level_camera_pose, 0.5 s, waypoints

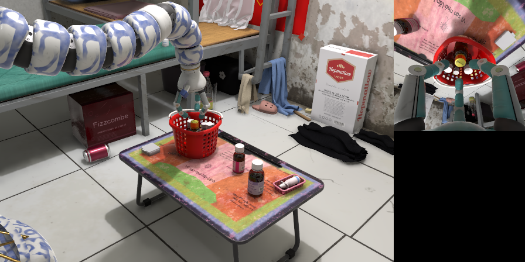R -11 556 1184, 7 99 9, -72 -2 70, 44, tips 0 -30 147, 26 15 146, -26 15 146. Camera 980, 0 47 88, 100 1 0
R497639546507599509428498570044t500500500i500500500m500500500

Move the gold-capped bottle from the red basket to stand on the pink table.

R497649546508599510428499570045
